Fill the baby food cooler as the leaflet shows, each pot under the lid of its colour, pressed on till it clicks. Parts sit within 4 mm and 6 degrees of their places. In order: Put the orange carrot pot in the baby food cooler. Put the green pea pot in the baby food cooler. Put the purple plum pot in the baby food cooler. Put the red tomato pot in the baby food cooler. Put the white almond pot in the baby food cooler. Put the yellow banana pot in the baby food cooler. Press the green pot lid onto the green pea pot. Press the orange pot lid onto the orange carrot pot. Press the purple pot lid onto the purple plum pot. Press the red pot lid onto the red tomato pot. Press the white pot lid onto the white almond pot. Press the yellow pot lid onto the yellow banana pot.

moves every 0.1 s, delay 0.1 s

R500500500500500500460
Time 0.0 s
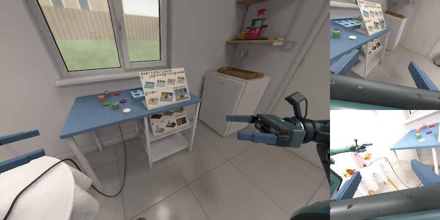C530 R552553318404510525527522594110e609602252 L407565312563519575576500436110e373528200

R500492502499501499500
R499480505498503498500
R498471517495507496500
R497469532492511495500
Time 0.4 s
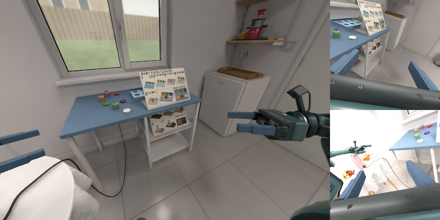C530 R552547319405513528530523592086e612599254 L407565312563519575576500436110e373528200

R497477545491513494500
R497489554490514493500
R500501555490514493500
R503511552491514493500
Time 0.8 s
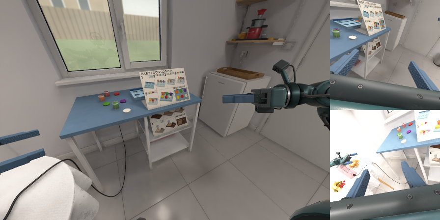C530 R551539339413527542549532581070e625577265 L407565312563519575577500436110e373528200

R506518549491514493500e509459512
R510524547491515493500e500476517
R512527543491514494500
R511527534492512494500
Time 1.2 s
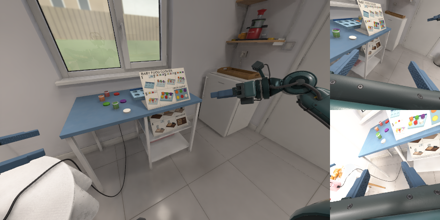C530 R554547359427541554568535565070e629560271 L407565312563519575577500436110e373528200

R509521523494509495500
R505511511
R501504503
hold
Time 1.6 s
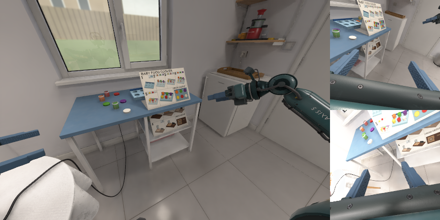C530 R557554367435549558575536555070e626561277 L407565312563519575577500436110e373528200

hold
R500499500 L500499500
R500495500e500495500 L500496500e500496500
R500490500e500489500 L500490500e500490500
R500484500e500483500 L500484500e500483500
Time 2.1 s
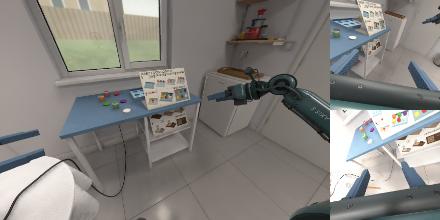C530 R557554367435549558575536555070e626561277 L407565312563519575576500436110e373528200

R500479500e500480500 L500479500e500479500
R500474500e499477502 L500474500e501476499
R500475500e499478502 L500474500e501477499
R500477500e499479501 L500476500e501478499
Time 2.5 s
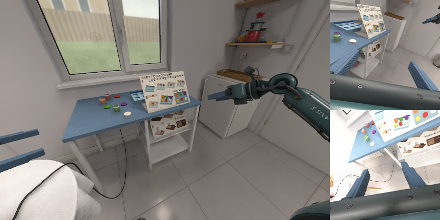C530 R557553367435549558575536555070e626561277 L407564312563519575577500436110e373528199

R500478500e500479501 L500478500e500479500
R500479500e500480500 L500480500e500480500
R500482500e500480499 L500482500e500481500
R500481500e500480499 L500480500e500480500
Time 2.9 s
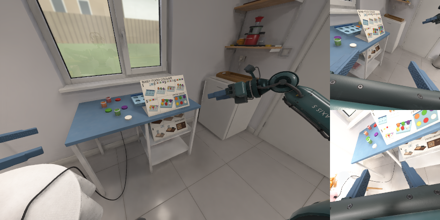C530 R557552367435549558575536555070e626561278 L407563312563519575576500436110e373527199

R500479500e500479500 L500479500e500479500
R500478500e500479500 L500479500e500479500
R500479500e500479500 L500480500e500479500
R500481500e500480500 L500480500e500480500
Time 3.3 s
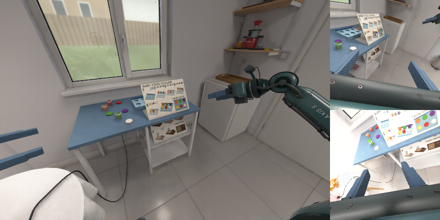C530 R557552367435549558575536555070e626561278 L407563312563519575576500436110e373527199

R500480500e500480500 L500480500e500480500
R500480500e500480500 L500480500e500480500
R500480500e500480500 L500480500e500480500
R500481500e500480500 L500481500e500481500
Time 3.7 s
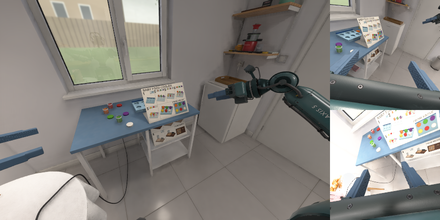C530 R557552367435549558575536555070e626561278 L407563312563519575576500436110e373527199

R500483500e501480499 L500483500e499481501
R500488500e501482497 L500488500e499484502
R500494500
hold
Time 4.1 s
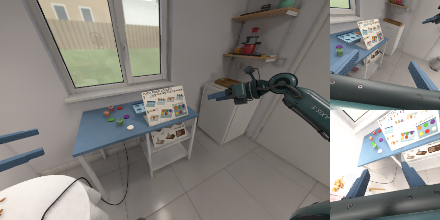C530 R557554367435549558575536555070e626561277 L407565312563519575576500436110e373528200

hold
hold
hold
L500499500
B501499502
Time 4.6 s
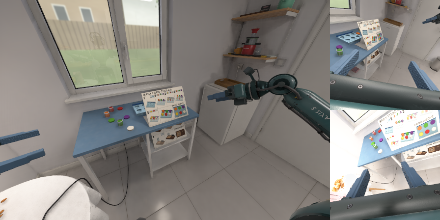C530 R557554367435549558575536555070e626561277 L407565312563519575576500436110e373528200

B502497506
B504494510
B505491515
B507488520
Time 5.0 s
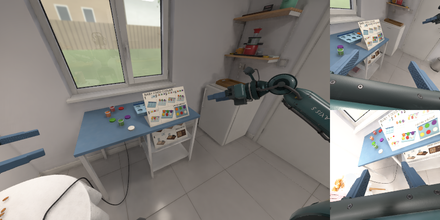C530 R557554367435549558575536555070e626561277 L407565312563519575576500436110e373528200

B509485525
B511483529
B513480534
B514478538
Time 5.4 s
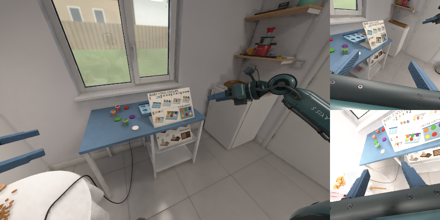C530 R557554367435549558575536555070e626561277 L407565312563519575577500436110e373528200

B516476542
B517474545
B519472549
B520470553
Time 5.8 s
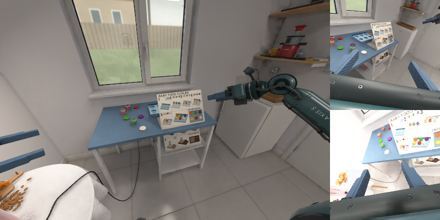C530 R557554367435549558575536555070e626561277 L407565312563519575577500436110e373528200

B521468555
B522466558
B524465560
B525464563
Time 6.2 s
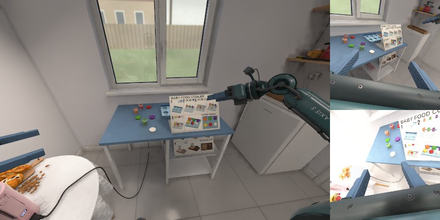C530 R557554367435549558575536555070e626561277 L407565312563519575577500436110e373528200

B525463565
B526462567
R500500500 B526462567
B526462568
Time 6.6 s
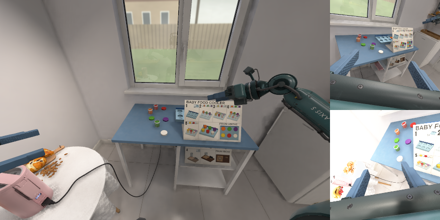C530 R557554367435549558575536555070e626561277 L407565312563519575577500436110e373528200

B527461568
B527461569
B527461568
B527461568
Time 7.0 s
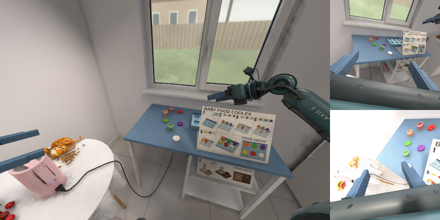C530 R557554367435549558575536555070e626561277 L407565312563519575577500436110e373528200

B526462567
B525463566
B525463565
B525464563
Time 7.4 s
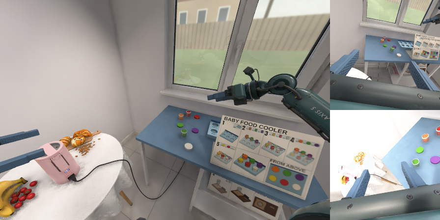C530 R557554367435549558575536555070e626561277 L407565312563519575577500436110e373528200

B523466560
B522467558
B521468555
B520470551
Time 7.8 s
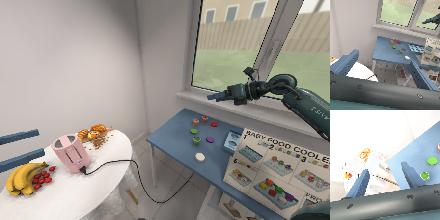C530 R557554367435549558575536555070e626561277 L407565312563519575577500436110e373528200

B518472548
B517475545
B516477541
B514479537
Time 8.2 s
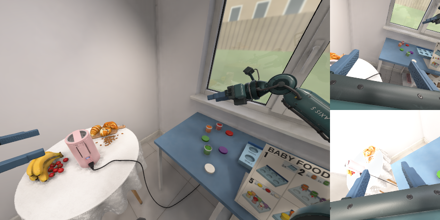C530 R557554367435549558575536555070e626561277 L407565312563519575577500436110e373528200

B512480533
B510483529
B509486524
B507489519
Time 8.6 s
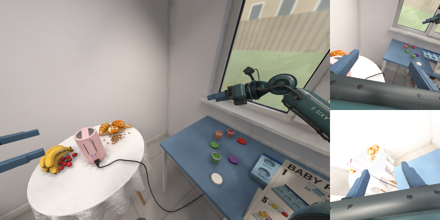C530 R557554367435549558575536555070e626561277 L407565312563519575577500436110e373528200

B505491514
B503494510
B502497506
B504498508
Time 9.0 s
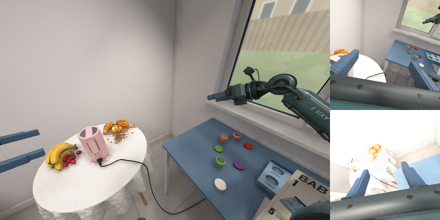C530 R557554367435549558575536555070e626561277 L407565312563519575577500436110e373528200

B512495521
B523490539
B532486552
B533486555
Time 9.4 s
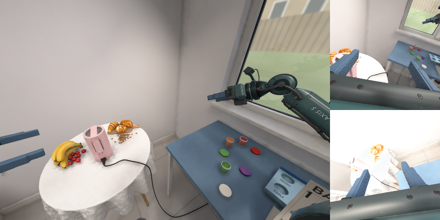C530 R557554367435549558575536555070e626561278 L407565312563519575577501436110e373528200

B528488547
B519492532
hold
hold
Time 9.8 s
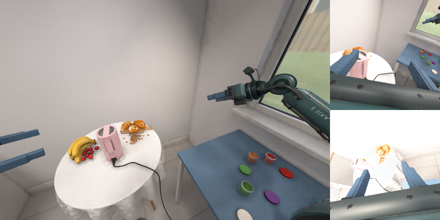C530 R557554367435549558575536555070e626561277 L407565311563519575576500436110e373528199

hold
hold
hold
hold
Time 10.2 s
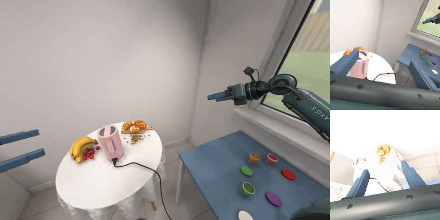C530 R557554367435549558575536555070e626561277 L407565312563519575576500436110e373528200

hold
R505509507498503498500
R511520515495507496500
R518531520492510495500
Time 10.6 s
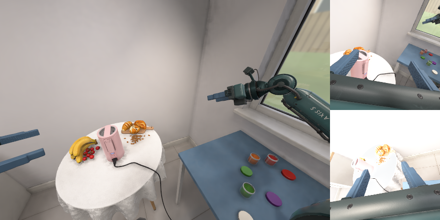C530 R558555368436550558577535553070e626561278 L407565312563519575576500436110e373528200

R524537520491513494500
R528543517491514493500
R531545512491514492500
R535545507491514493500
